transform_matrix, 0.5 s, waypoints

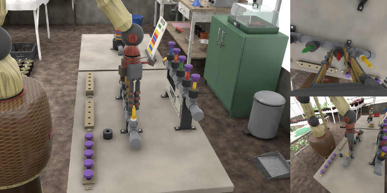R 524 7 102, 0 0 -100, 39 -92 0, 35. Camera 505 -1079 697, 6 89 -46, 100 -5 4
matrix: 0.922 0.387 0.001 0.524 0.387 -0.922 0.003 0.007 0.002 -0.002 -1.000 0.102; gripper: 0.035

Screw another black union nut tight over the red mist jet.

matrix: 0.979 0.203 -0.009 0.524 0.203 -0.979 0.000 0.006 -0.009 -0.001 -1.000 0.102; gripper: 0.047
